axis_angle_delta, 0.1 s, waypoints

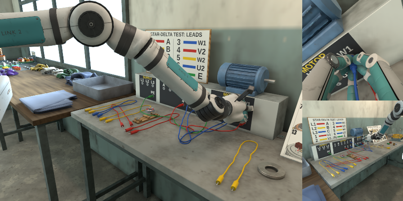R 949 -87 103, 91 30 -27, -26 -8 -96, 11, tips 0 -12 148, 12 -4 148, 9 12 148, -8 12 148, -12 -4 148. Camera 290 -667 403, 40 86 -31, 91 -42 -1

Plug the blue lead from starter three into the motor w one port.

position: 0.7 0.2 0.0; gripper: 0.9; thumb: 0.0 2.4 -1.8; index: -3.2 1.0 -2.7; middle: -2.1 -2.8 -2.8; ring: 2.1 -2.8 -2.8; little: 3.3 1.1 -2.8
